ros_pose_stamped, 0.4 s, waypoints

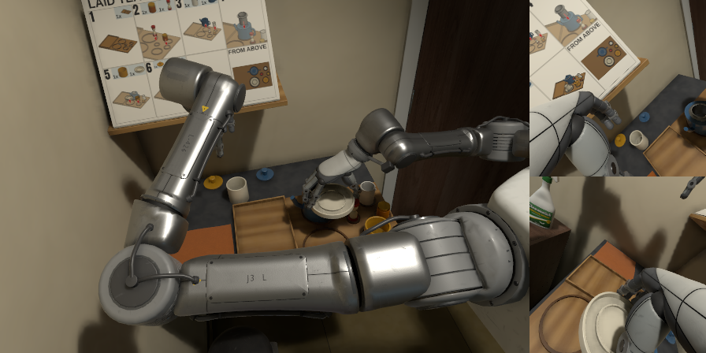R 480 207 1026, 1 3 -100, 19 98 3, 104, tips 8 -16 129, 25 112 135, 7 114 135, -11 110 132. L 560 444 1245, 0 0 -100, -94 33 0, 76, tips 11 -4 134, 25 -97 136, 6 -97 135, -11 -43 71. Base. Camera -147 487 1744, 73 -13 -67, -27 -96 -11
right_pose: {position: {x: 0.4804, y: 0.2069, z: 1.0261}, orientation: {x: 0.096, y: 0.995, z: 0.017, w: 0.004}}
right_gripper: {position: 0.1037}
right_thumb: {thumb_x: 0.0082, thumb_y: -0.0161, thumb_z: 0.1288}
right_index: {index_x: 0.0247, index_y: 0.1118, index_z: 0.1350}
right_middle: {middle_x: 0.0066, middle_y: 0.1145, middle_z: 0.1349}
right_ring: {ring_x: -0.0111, ring_y: 0.1104, ring_z: 0.1318}
left_pose: {position: {x: 0.5602, y: 0.4437, z: 1.2448}, orientation: {x: -0.579, y: 0.815, z: 0.000, w: 0.000}}
left_gripper: {position: 0.0764}
left_thumb: {thumb_x: 0.0110, thumb_y: -0.0044, thumb_z: 0.1337}
left_index: {index_x: 0.0254, index_y: -0.0966, index_z: 0.1356}
left_middle: {middle_x: 0.0065, middle_y: -0.0974, middle_z: 0.1352}
left_ring: {ring_x: -0.0107, ring_y: -0.0433, ring_z: 0.0712}
base: {forward: 0.0000, left: 0.0000, turn_left: 0.000}

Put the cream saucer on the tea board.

right_pose: {position: {x: 0.4303, y: 0.2428, z: 0.9841}, orientation: {x: 0.092, y: 0.996, z: 0.018, w: 0.003}}
right_gripper: {position: 0.0980}
right_thumb: {thumb_x: 0.0042, thumb_y: -0.0082, thumb_z: 0.1307}
right_index: {index_x: 0.0238, index_y: 0.1029, index_z: 0.1377}
right_middle: {middle_x: 0.0064, middle_y: 0.1092, middle_z: 0.1355}
right_ring: {ring_x: -0.0114, ring_y: 0.1072, ring_z: 0.1322}
left_pose: {position: {x: 0.5601, y: 0.4435, z: 1.2447}, orientation: {x: -0.579, y: 0.815, z: -0.003, w: 0.000}}
left_gripper: {position: 0.0773}
left_thumb: {thumb_x: 0.0107, thumb_y: -0.0043, thumb_z: 0.1337}
left_index: {index_x: 0.0259, index_y: -0.0972, index_z: 0.1356}
left_middle: {middle_x: 0.0074, middle_y: -0.0977, middle_z: 0.1352}
left_ring: {ring_x: -0.0107, ring_y: -0.0436, ring_z: 0.0711}
base: {forward: -0.0002, left: 0.0003, turn_left: -0.001}
